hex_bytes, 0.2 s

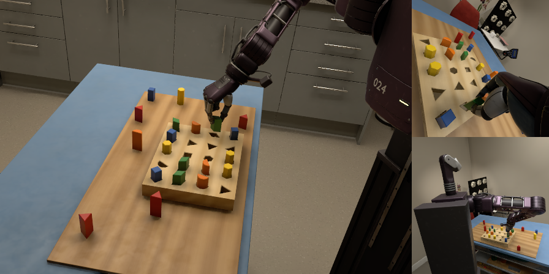R 74 582 908, 0 100 0, -91 0 -41, 6, tips 13 25 104, 13 49 105, 6 38 53, -8 35 48, -18 34 43. Base. Camera 675, 5 58 82, 100 -8 0

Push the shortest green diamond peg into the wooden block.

7FD805840800800800FFF800800800800800800800800800800800800800800800800800800
